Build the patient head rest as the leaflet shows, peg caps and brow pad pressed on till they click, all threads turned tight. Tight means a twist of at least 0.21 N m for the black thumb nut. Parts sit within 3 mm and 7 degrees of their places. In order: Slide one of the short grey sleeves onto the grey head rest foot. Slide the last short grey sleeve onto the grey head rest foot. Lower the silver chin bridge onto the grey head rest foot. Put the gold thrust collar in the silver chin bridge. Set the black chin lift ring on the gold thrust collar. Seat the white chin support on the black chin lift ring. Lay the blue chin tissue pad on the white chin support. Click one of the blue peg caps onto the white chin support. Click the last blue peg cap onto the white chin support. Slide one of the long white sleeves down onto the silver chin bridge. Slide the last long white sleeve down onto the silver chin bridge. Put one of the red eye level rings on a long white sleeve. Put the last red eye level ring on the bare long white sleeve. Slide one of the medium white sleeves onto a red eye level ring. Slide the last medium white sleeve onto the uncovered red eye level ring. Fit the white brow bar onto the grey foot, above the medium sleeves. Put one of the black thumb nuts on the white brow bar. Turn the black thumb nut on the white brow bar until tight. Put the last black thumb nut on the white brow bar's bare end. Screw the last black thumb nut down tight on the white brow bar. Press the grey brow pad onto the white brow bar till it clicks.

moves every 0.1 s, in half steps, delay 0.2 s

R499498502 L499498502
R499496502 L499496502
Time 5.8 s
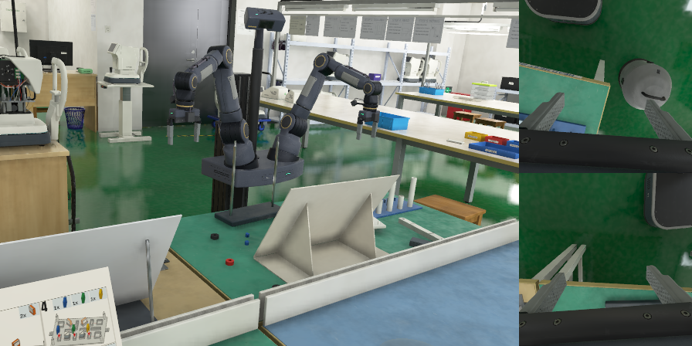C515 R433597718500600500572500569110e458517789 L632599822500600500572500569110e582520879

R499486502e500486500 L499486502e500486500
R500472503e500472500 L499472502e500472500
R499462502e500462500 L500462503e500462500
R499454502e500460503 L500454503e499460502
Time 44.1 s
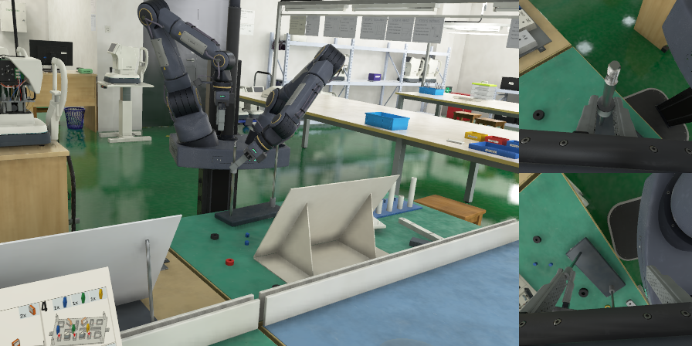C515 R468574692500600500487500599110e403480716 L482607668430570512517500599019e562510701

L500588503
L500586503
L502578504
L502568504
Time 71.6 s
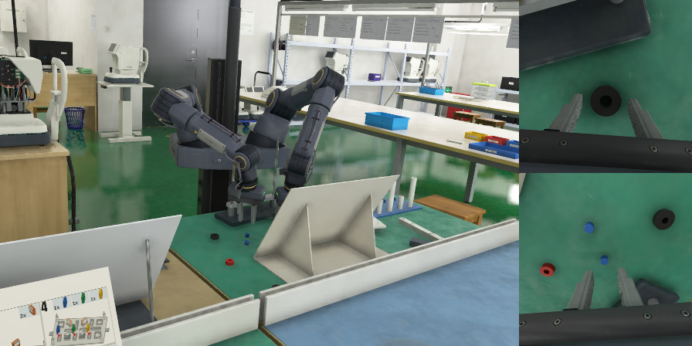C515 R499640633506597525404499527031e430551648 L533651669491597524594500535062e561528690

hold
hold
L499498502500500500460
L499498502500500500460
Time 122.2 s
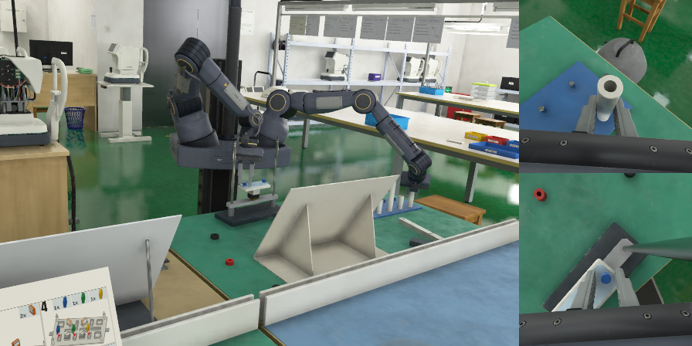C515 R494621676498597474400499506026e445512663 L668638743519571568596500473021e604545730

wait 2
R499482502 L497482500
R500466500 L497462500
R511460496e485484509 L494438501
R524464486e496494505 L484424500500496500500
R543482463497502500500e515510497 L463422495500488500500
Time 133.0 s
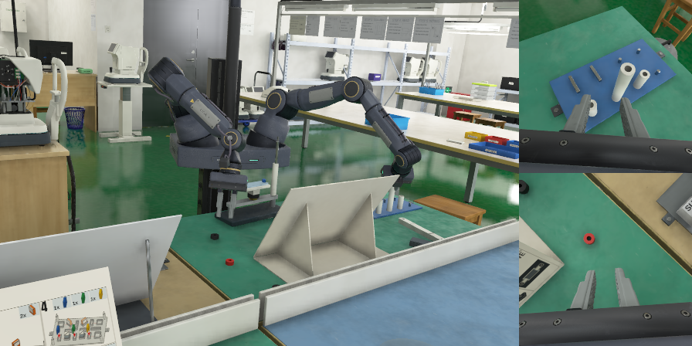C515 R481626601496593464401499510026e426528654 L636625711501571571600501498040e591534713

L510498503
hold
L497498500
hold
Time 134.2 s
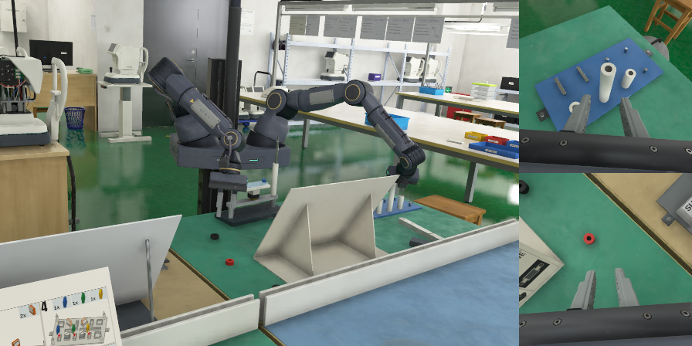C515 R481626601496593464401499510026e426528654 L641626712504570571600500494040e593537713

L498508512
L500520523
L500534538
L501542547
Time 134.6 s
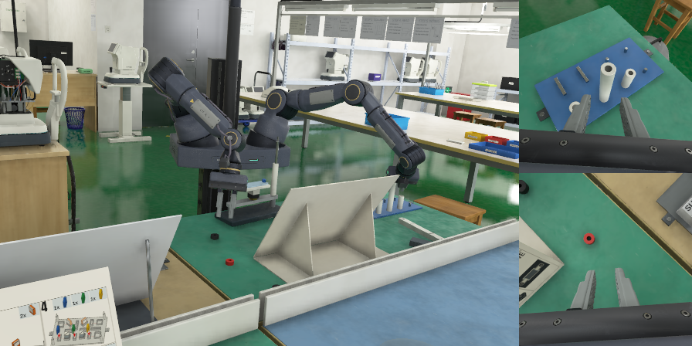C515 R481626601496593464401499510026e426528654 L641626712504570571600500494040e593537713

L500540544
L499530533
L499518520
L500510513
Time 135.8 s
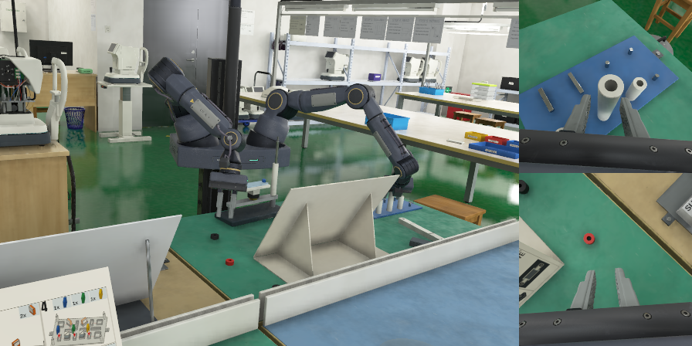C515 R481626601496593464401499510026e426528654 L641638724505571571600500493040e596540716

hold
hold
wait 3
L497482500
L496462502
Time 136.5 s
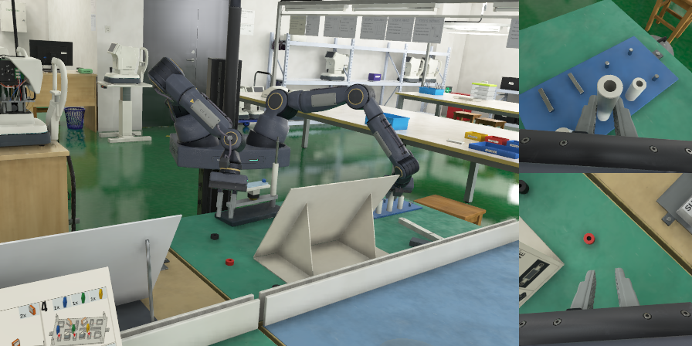C515 R481626601496593464401499510026e426528654 L641638724505571571600500494021e596540716

L492438501500498500500
L481422495500496500500
L459420487500492500500
L435430481500488500500e478444508
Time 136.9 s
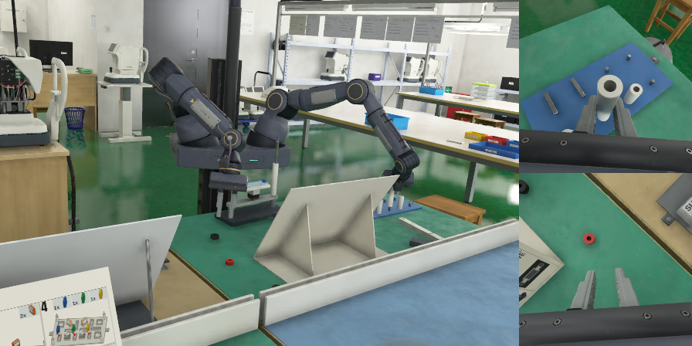C515 R481626601496593464401499510026e426528654 L641631724504571571600500494021e595534718

L418442474500482500500
L406450470502480501500
L403456467502480501500
L398458466500478500500
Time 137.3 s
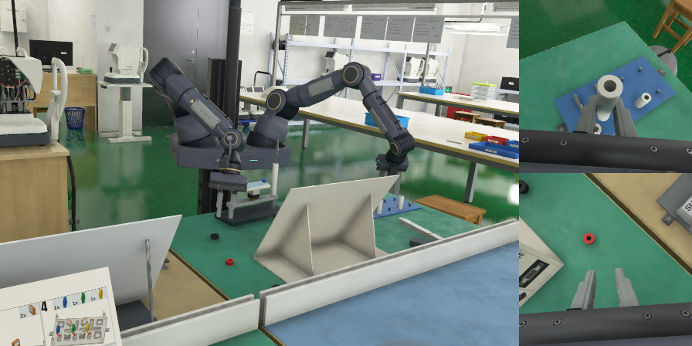C515 R481626601496593464401499510026e426528654 L628616720499571570600499503021e589520720

L400458468500478500500
L403460467500480503500
L400460465500480503500
L401460466500478500500
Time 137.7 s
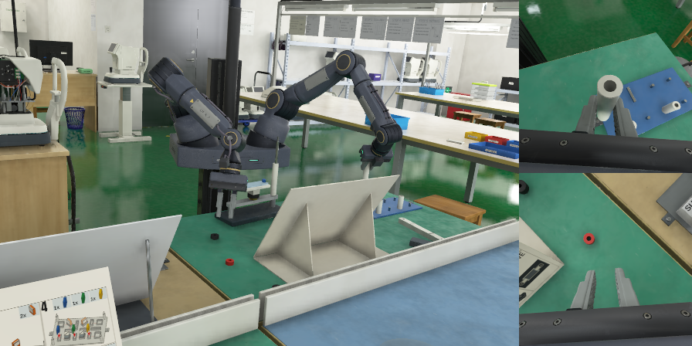C515 R481626601496593464401499510026e426528654 L607607712488571569598499518021e582511719

L401460466500478500500
L398458466500478500500
L403460467502480501500
L401458466500480503500
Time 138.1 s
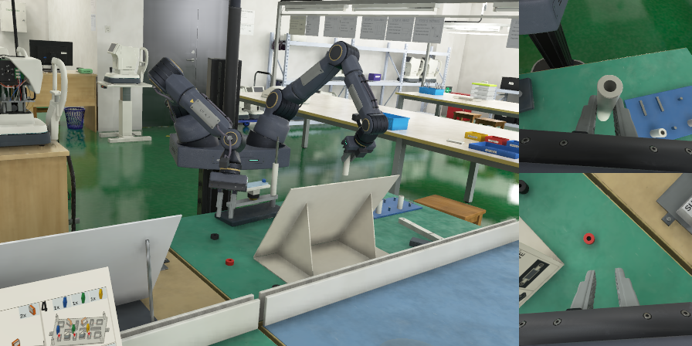C515 R481626601496593464401499510026e426528654 L586598705477571567595500533021e576504719

L401460466499480502500
L401460466500478500500
L404460466500478500500
L403460465500480500500
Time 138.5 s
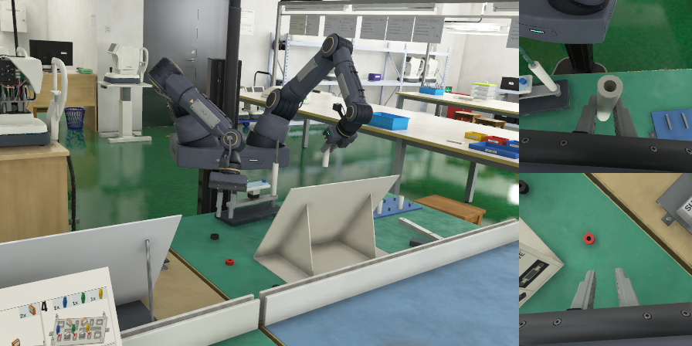C515 R481626601496593464401499510026e426528654 L564589697467571562589500546021e569498720

L401460466499480502500
L403458467499480502500
L403458465499478502500
L403460465500478500500
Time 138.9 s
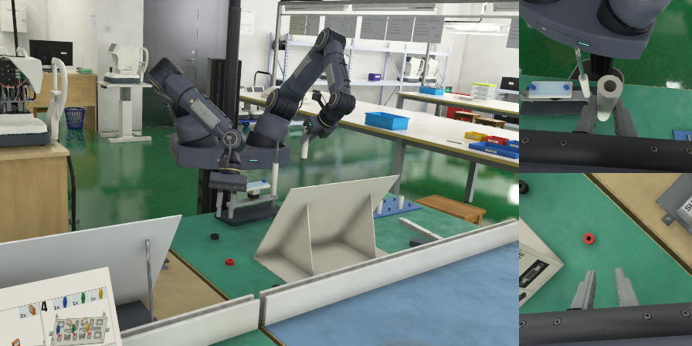C515 R481626601496593464401499510026e426528654 L543581689458571557580500559021e563494720

L404460466502480501500
L403458465499480502500
L405460464499480502500
L410462468500480500500
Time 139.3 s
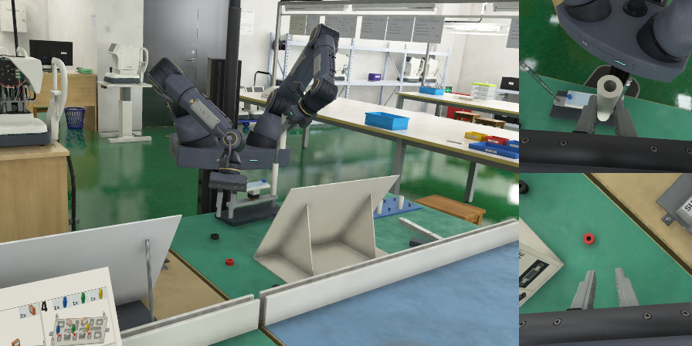C515 R481626601496593464401499510026e426528654 L522572682450571550570499571021e556491720

L422468473500482500500
L435474478499486502500
L457482486499492502500
L475488493499494502500
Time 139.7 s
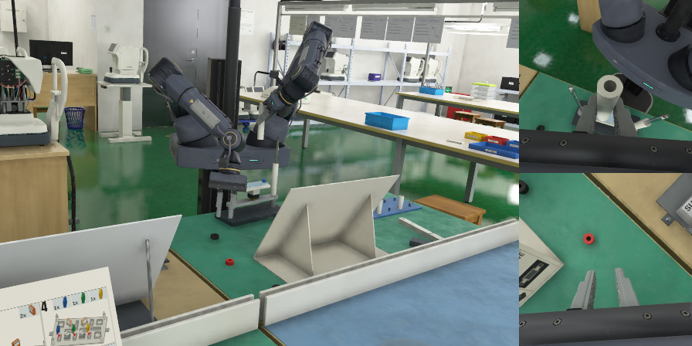C515 R481626601496593464401499510026e426528654 L502564674443571542559499581021e550489719

L490494497
L497496500
hold
hold
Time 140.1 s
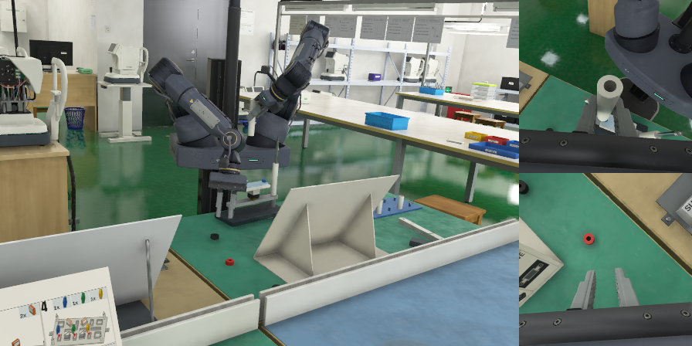C515 R481626601496593464401499510026e426528654 L495561672441571539555500583021e548488719

hold
hold
L503500505
hold
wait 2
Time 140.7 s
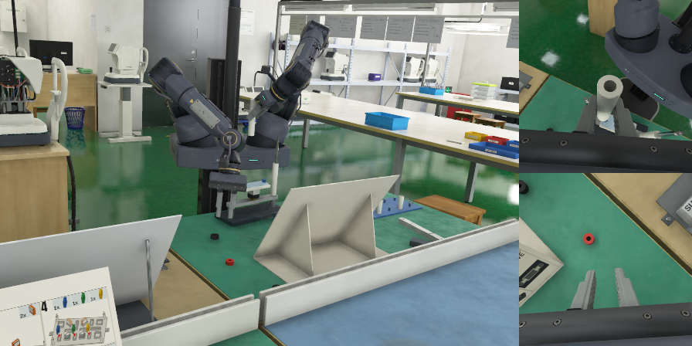C515 R481626601496593464401499510026e426528654 L496561672441571539555500583021e548488719

L488500498
L475504495
L459506493
L448506491
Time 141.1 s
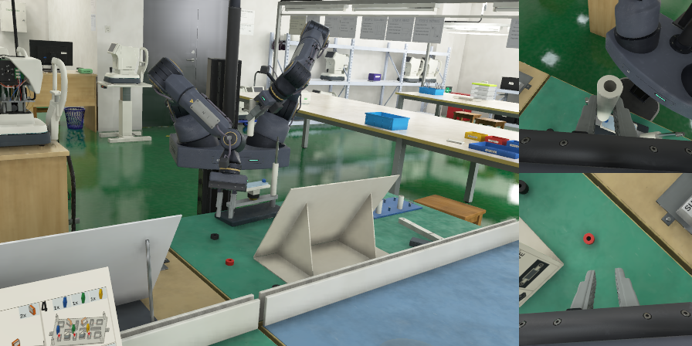C515 R481626601496593464401499510026e426528654 L494561671441570539555500583021e548489719

L452508492
L464510494
L481516498
L493524502
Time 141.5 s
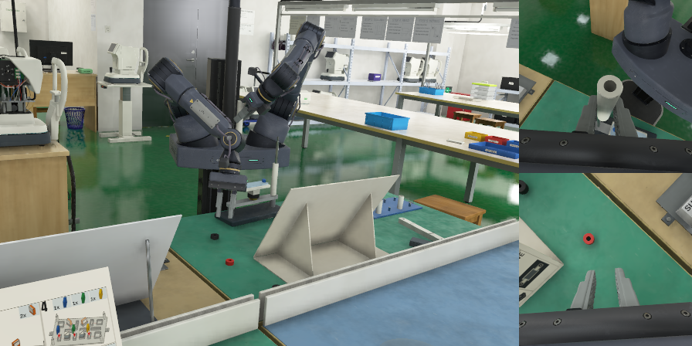C515 R481626601496593464401499510026e426528654 L484564669441571539556500583021e544490715

L500528503
L500526503
L500518503
L500512503
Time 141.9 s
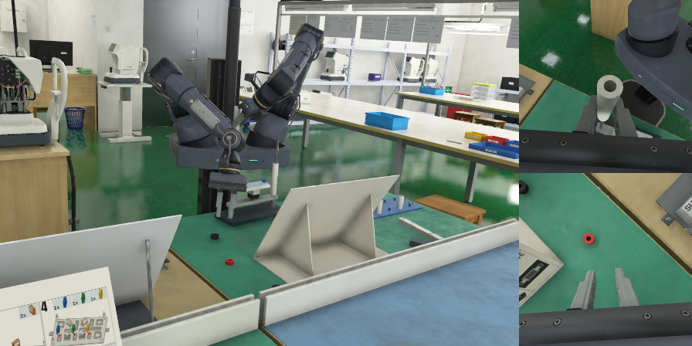C515 R481626601496593464401499510026e426528654 L483569669441570539555500583021e543492712

L502506501
hold
hold
L503502500
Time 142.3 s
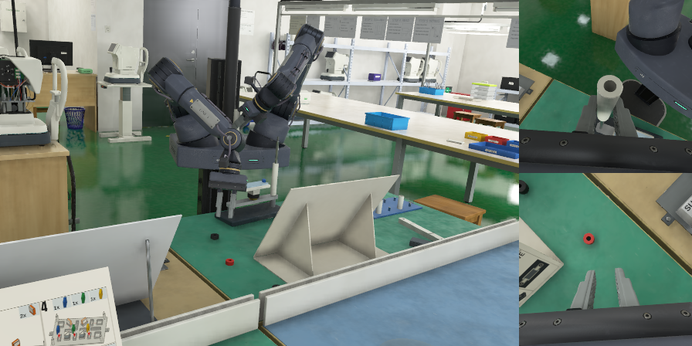C515 R481626602496593464401499510026e426528654 L483571669440570539555501583021e543492711

L504500498
L502500504
L500500510
L495500509
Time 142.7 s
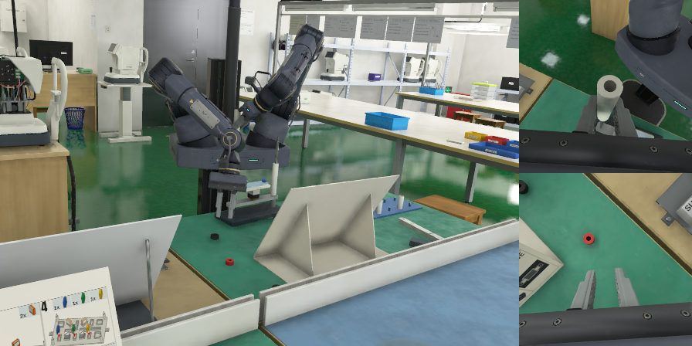C515 R481626601496593464401499510026e426529654 L483571669441570539555500583021e543493711

L494498501
L498498499
L506498499
L503498503
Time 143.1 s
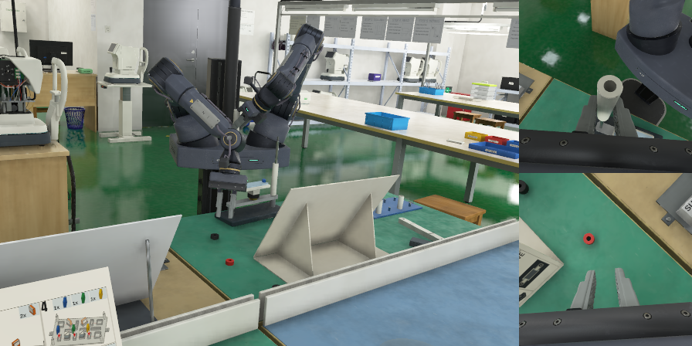C515 R481626601496593464401499510026e426528654 L482571669441571539555500583021e543492711

L499498507
L495498503
L496500499
L498502499
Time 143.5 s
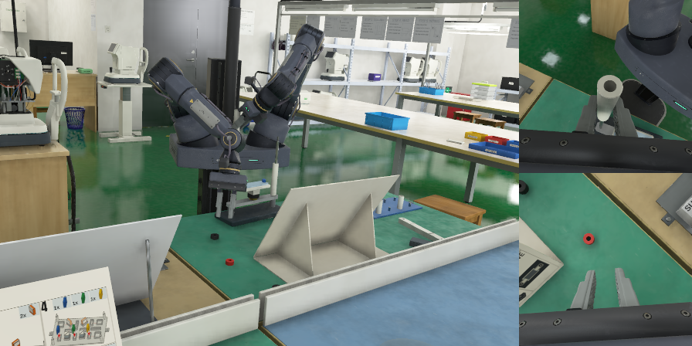C515 R481626601496593464401499510026e426528654 L483571669441571539555501583021e543492711

L502504501500500500500
hold
hold
hold
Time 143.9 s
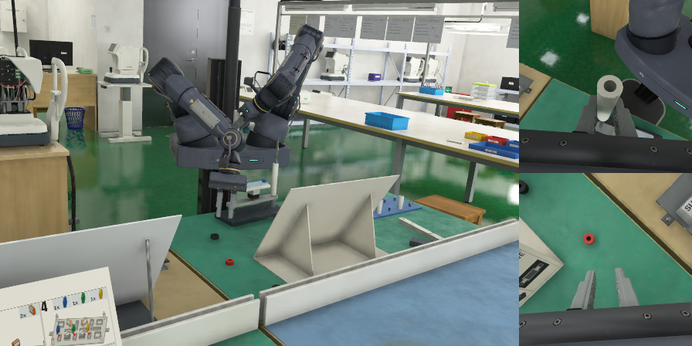C515 R481626601496593464401499510026e426528654 L483571669441571539555500583021e543493710

L500516503
L500536503
L500564503
L500586503
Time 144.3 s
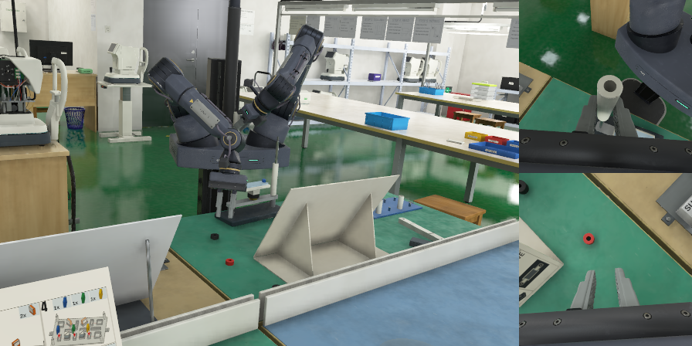C515 R481626601496593464401499510026e426528654 L483574669441571539555500583021e543493710

L500596503
L502596501
L502598501
L500596503
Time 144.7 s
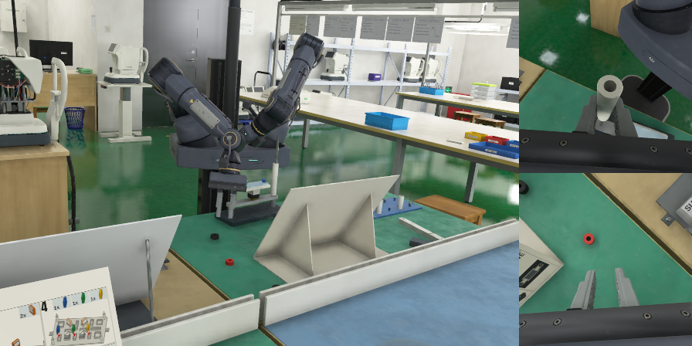C515 R481626601496593464401499510026e426528654 L483593669441570540556500583021e542500702

L500592503
L500582500
L502562501
L500540503
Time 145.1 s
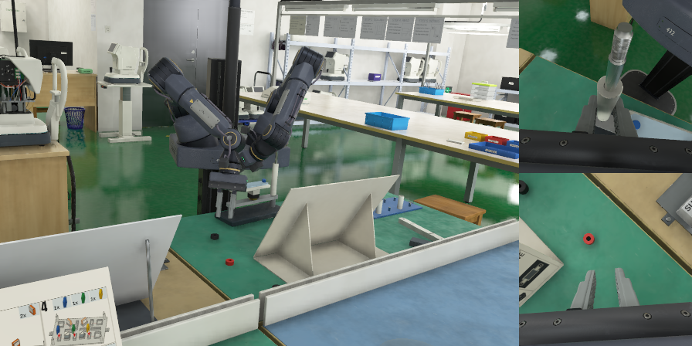C515 R481626601496593464401499510026e426528654 L483614669441571540556500583021e542512692

L500524503
L499514502500500500513
hold
hold
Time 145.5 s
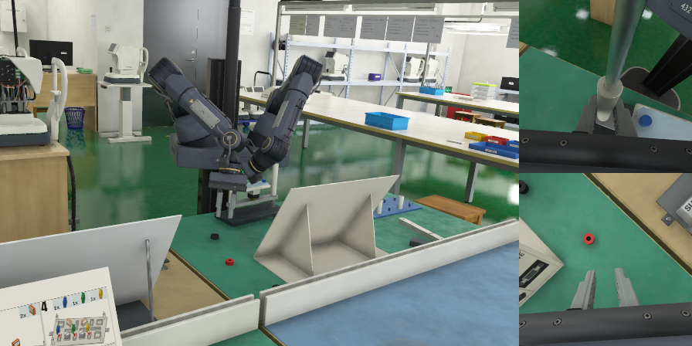C515 R481626601496593464401499510026e426528654 L483623669441571539555500583021e541519688

L500500503
hold
hold
hold
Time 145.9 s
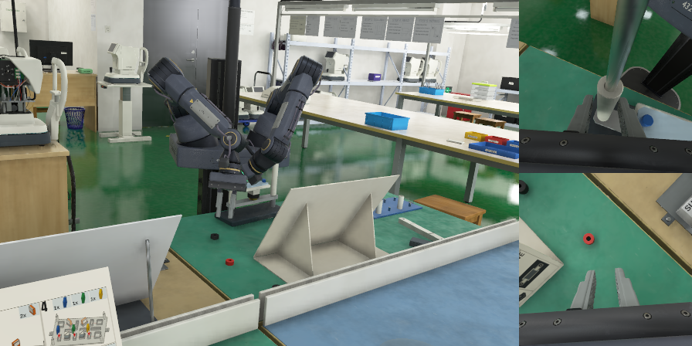C515 R481626601496593464401499510026e426528654 L483623669441571539556500583034e541519688

hold
L512494494
L527488483500500500509
L546480473
L557474464500498500500
L561472460500492500500
